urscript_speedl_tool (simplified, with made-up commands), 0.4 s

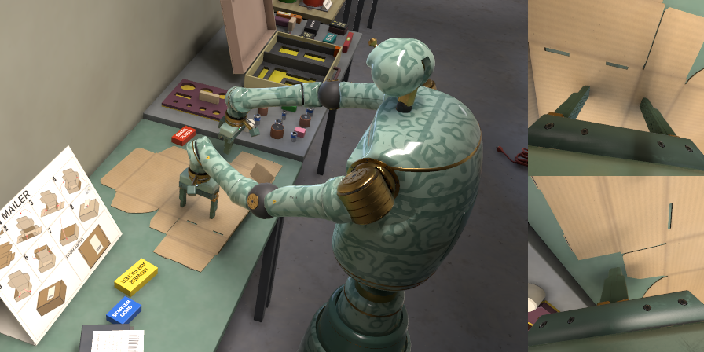R 14 1278 1785, -12 99 7, -43 1 -90, 0. L -61 1300 1501, 0 100 -1, -91 0 42, 90. Base. Camera 2115, 7 61 79, 99 -11 0

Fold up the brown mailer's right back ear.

right: speedl(in_tool([-0.002, 0.000, 0.021, 0.00, 0.00, 0.00]), a=5)
right: rq_move(255)
left: speedl(in_tool([0.000, 0.000, 0.000, 0.00, 0.00, 0.00]), a=5)
left: rq_move(46)
set_base([0.000, 0.000, 0.000])
